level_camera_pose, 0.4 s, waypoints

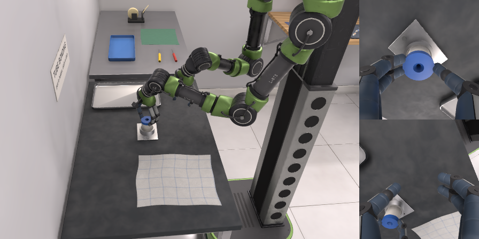R 56 829 1236, 0 100 0, 92 0 -38, 61, tips 0 -39 145, 12 38 146, -12 39 146. L -100 873 1137, 0 100 -1, -77 1 64, 43, tips 0 31 145, 12 -29 146, -12 -30 146. Base. Camera 949, 3 61 79, 100 -5 0
R514707559500600500592500462061t500500500i500500500m500500500 L475718534500600499423501564043t500500500i500500500m500500500 B500500500

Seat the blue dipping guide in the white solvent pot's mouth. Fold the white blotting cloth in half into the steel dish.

R514707558500600500592500462060 L475717534500600500424500564054t500508500i500492500m500493500
